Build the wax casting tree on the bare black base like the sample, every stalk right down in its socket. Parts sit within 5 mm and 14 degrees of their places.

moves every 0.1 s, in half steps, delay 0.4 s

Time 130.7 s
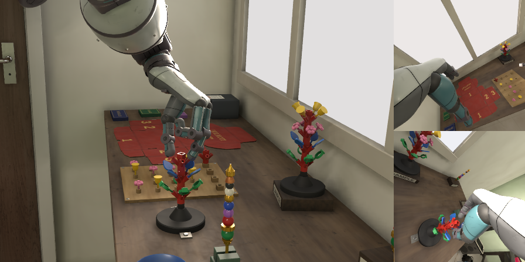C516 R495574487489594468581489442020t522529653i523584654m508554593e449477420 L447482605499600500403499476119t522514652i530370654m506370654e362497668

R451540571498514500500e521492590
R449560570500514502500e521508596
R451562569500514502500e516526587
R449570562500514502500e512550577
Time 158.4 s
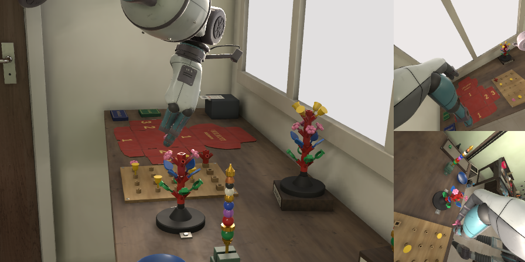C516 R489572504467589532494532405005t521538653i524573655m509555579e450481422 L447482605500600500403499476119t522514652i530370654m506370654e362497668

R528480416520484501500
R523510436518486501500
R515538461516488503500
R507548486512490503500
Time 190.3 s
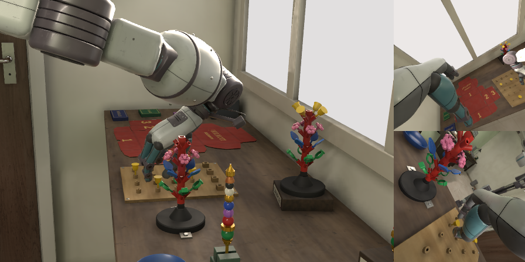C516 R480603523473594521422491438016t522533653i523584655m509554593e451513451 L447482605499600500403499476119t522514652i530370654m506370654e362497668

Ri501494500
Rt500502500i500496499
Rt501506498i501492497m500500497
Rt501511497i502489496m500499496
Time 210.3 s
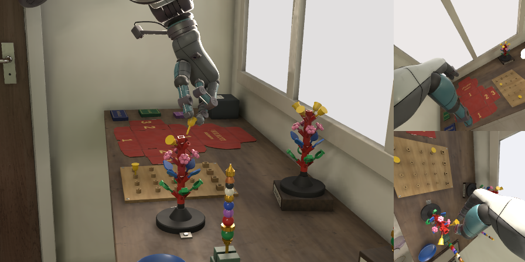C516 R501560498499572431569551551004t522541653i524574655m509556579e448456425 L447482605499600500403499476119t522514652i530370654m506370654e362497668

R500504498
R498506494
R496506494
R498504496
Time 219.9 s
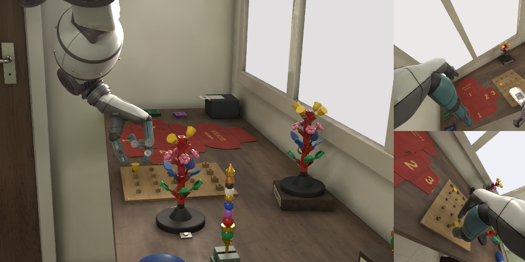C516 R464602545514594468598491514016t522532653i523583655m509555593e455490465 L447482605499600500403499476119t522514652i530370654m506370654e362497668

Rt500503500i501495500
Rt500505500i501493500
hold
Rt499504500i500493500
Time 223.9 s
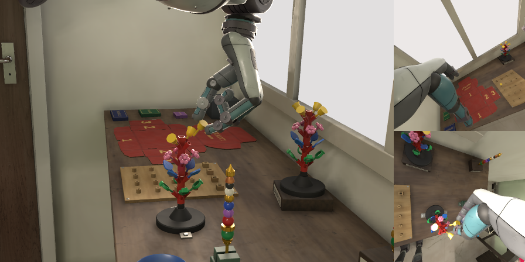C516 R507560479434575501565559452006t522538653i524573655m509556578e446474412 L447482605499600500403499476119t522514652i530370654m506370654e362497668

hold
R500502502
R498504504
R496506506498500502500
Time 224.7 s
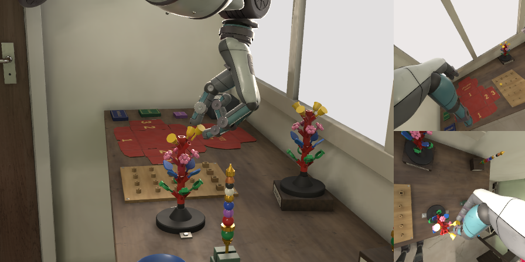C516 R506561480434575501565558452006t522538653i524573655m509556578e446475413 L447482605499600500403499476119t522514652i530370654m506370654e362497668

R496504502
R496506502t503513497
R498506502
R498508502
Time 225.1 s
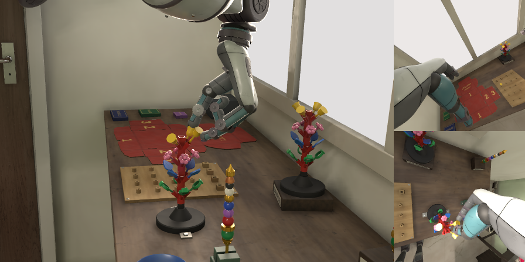C516 R505563481433575500565558451006t522538653i524573655m509556578e447475413 L447482605499600500403499476119t522514652i530370654m506370654e362497668

R496508502
R496508502
hold
hold
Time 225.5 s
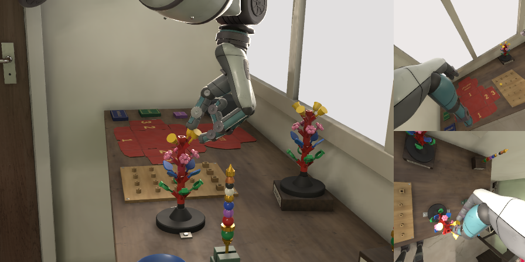C516 R505564481433575500565558451006t522539653i524573655m509556578e447476413 L447482605499600500403499476119t522514652i530370654m506370654e362497668

hold
Rt502507498i501494498
Rt500501500i500499500
Rt500499500i500501500
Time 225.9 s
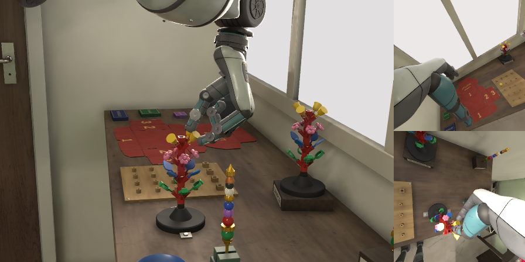C516 R504565482433575500565558452006t522539653i524573655m509556578e447477413 L447482605499600500403499476119t522514652i530370654m506370654e362497668

hold
Rt500499500i500501500
hold
Rt500495500i499504500
Rt500492500i498509499m500499506
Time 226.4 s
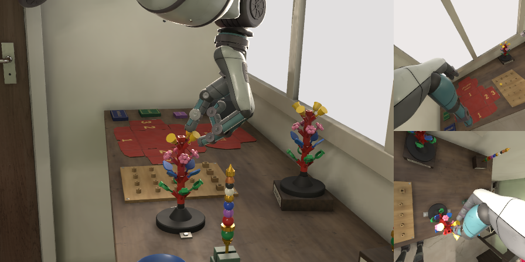C516 R504565482433575500565558452008t522537654i524575656m509556578e447477413 L447482605499600500403499476119t522514652i530370654m506370654e362497668

Rt500494500i499508499m500497506
Rt500498500m500499506
Rt500502500i500501500m499500508
Rm499501508
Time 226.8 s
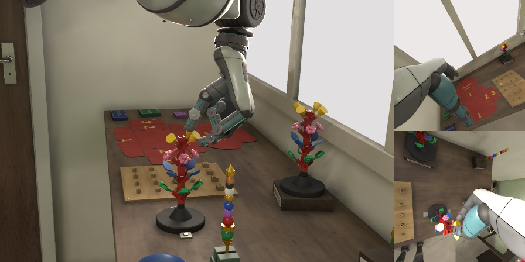C516 R504565482433575500565558452012t522534654i524577656m509556578e447477413 L447482605499600500403499476119t522514652i530370654m506370654e362497668

R502496500
R508490497
R515478491500504498500m500500502
R523468484498512496500
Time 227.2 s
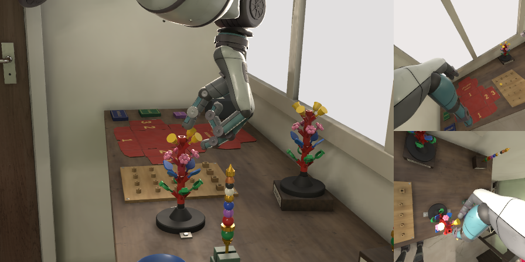C516 R504565482433575500565558452018t522531654i523584655m509554588e447477413 L447482605499600500403499476119t522514652i530370654m506370654e362497668

R525466488496520494500e500478502
R522474506494530494500
R514486525492534493500
R505498542493536491500
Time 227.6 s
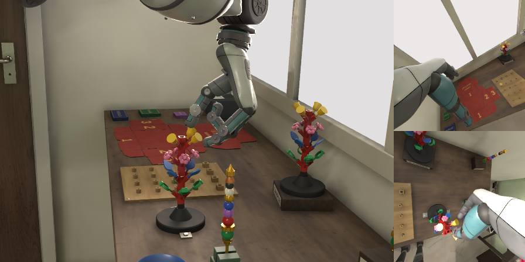C516 R506562481434575502565558450017t522532654i523584655m508554592e446475413 L447482605499600500403499476119t522514652i530370654m506370654e362497668

R496510550491536491500
R492516550490538493500
R492516550490538495500
R490516547490538495500
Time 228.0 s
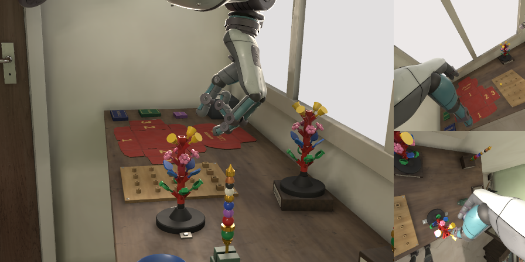C516 R511557483439579513555553435017t522532654i523584655m508554593e448473416 L447482605499600500403499476119t522514652i530370654m506370654e362497668

R488518549490536495500
R488520547488536495500
R488520549488536497500
R488520549488536497500e511506547
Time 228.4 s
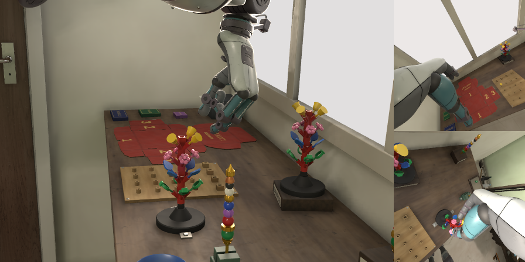C516 R509561494448583523537545419017t522532654i523584655m508554593e450474424 L447482605499600500403499476119t522514652i530370654m506370654e362497668

R488520549490536497500e510508549
R488520549490538499500e510512549
R488522547488538499500
R488524547488536501500
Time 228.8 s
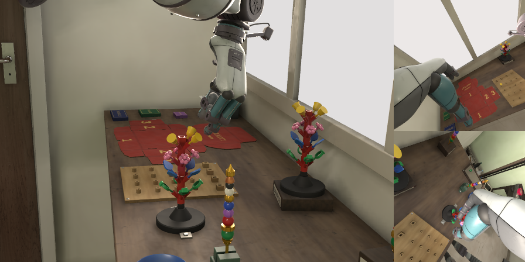C516 R507565505458586529515538409017t522532654i523584655m508554593e453476433 L447482605499600500403499476119t522514652i530370654m506370654e362497668

R490518549490536501500
R488520549490538501500
R486524549488538503500
R486522549490536503500
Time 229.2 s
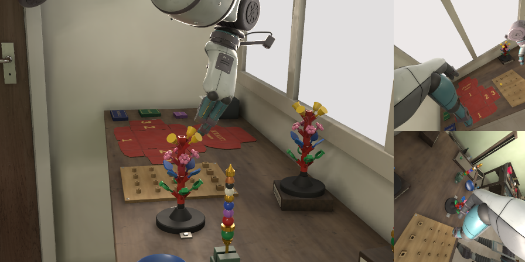C516 R505570515468589532490530405017t522532654i523584655m508554593e455479443 L447482605499600500403499476119t522514652i530370654m506370654e362497668

R488520549490536503500
R488524549490536505500
R488524549489536507500
R490522549492536505500
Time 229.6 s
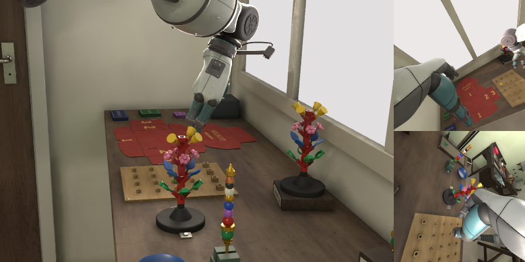C516 R503574525475591533463522410017t522532654i523584655m508554593e455484454 L447482605499600500403499476119t522514652i530370654m506370654e362497668

R490524549492538505500
R488524547491538507500
R488526547493536510500
R490524547493536508500
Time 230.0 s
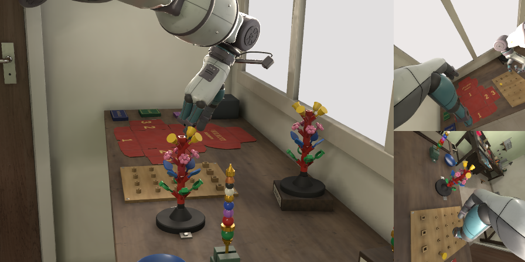C516 R501579535480593531440514421017t522532654i523584655m508554593e455491465 L447482605499600500403499476119t522514652i530370654m506370654e362497668

R490526547493538508500
R488526547495538510500
R489528545495536510500
R491530543495536510500
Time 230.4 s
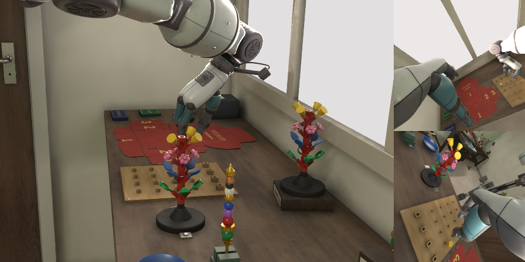C516 R499584545484594531421506440017t522532654i523584655m508554593e453498475 L447482605499600500403499476119t522514652i530370654m506370654e362497668

R491532543497536510500
R493536538497534510500
R494540530497528508500
R497544516500516504500
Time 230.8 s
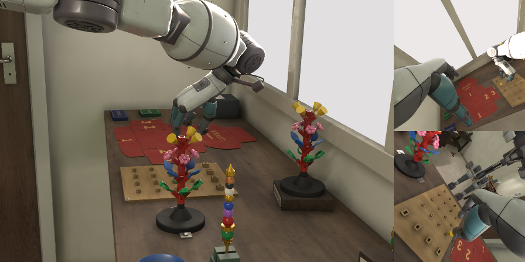C516 R497590555486594530407498463017t522532654i523584655m508554593e451505483 L447482605499600500403499476119t522514652i530370654m506370654e362497668

R500542506
R502532500
R500518500500502498500
hold
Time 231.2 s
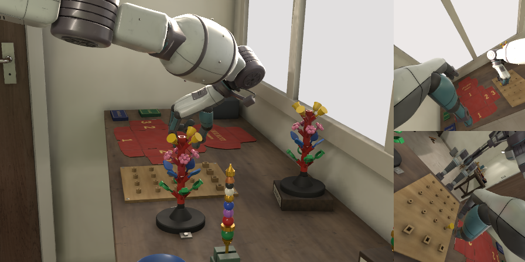C516 R495597563486594531402491485017t522532654i523584655m508554593e447513490 L447482605499600500403499476119t522514652i530370654m506370654e362497668

R500502498500500500500
R500500500
hold
hold
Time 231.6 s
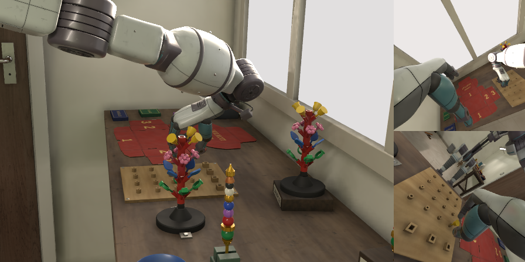C516 R495603563487594532401491487017t522532654i523584655m508554593e446516492 L447482605500600500403499476119t522514652i530370654m506370654e362497668

hold
Rt500502500i500498500
Rt500506500i500495500
Ri500495500
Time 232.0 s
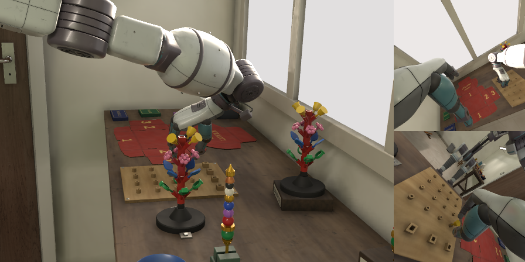C516 R495603563487594532401491486017t522532654i523584655m508554593e445516493 L447482605499600500403499476119t522514652i530370654m506370654e362497668

Rt500506500i501495500
Rt500505500i501495500
Rt500505500i501495500
Rt500501500i500499500
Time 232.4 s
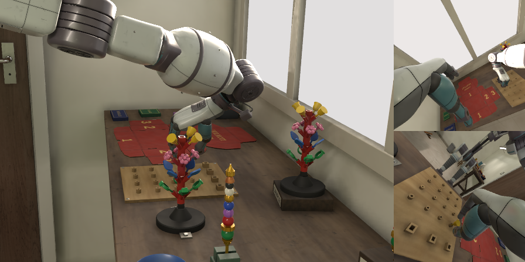C516 R495603563487594532401491486010t522536654i523580655m508554593e445516493 L447482605499600500403499476119t522514652i530370654m506370654e362497668

Rt500505498i500495498m500500499
Rt501509497i501491497m500499496
Rt501512496i502488496
Ri502489497m500500496
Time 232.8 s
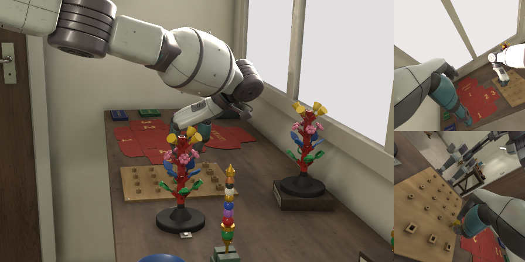C516 R495603563487594532401491486006t522540654i524577656m508554593e445516493 L447482605499600500403499476119t522514652i530370654m506370654e362497668

R500490500m500500496
R500478498m500500496
R501464490500506494500m500500496
R495456482503510490500m500500496e538446393
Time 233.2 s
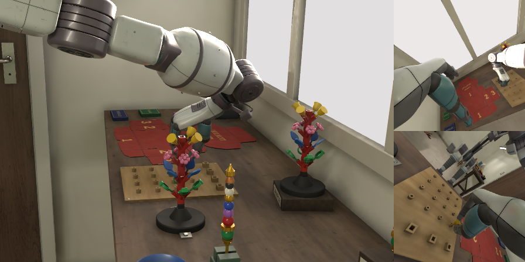C516 R495603563487594532401491486003t522541653i524576655m508554589e445516493 L447482605499600500403499476119t522514652i530370654m506370654e362497668

R491450463503514486500e538438364
R486452449503518484500i502488496m500500496
R483456437503520482500
R481454426503522480500
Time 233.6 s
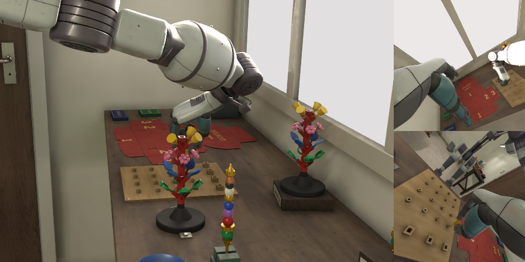C516 R495597561492594532401495490003t521542653i524576655m508554584e450509480 L447482606500600500403499476119t522514652i530370654m506370654e362497668

R478450418502526478500i501489497m500501498
R476450414500526478500
R476452412500526476500
R478456412498526476500
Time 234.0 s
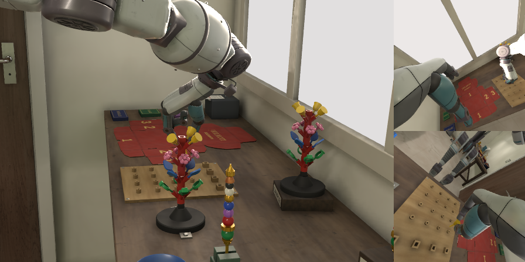C516 R493587549510594534401509504003t521542653i525576655m508554580e454497449 L447482605500600500403499476119t522514652i530370654m506370654e362497668

R478456414498526478500e464434391
R478458416496526478500
R480458416494526477500
R480460416492526477500t503510498m500501499
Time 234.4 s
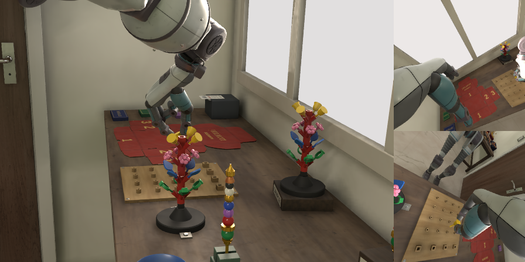C516 R489577531533590529407528522003t521542653i524576655m508555579e449484420 L447482605500600500403499476119t522514652i530370654m506370654e362497668

R480460418490526479500
R482464424489524481500
R487468435491520483500
R492476445491516485500
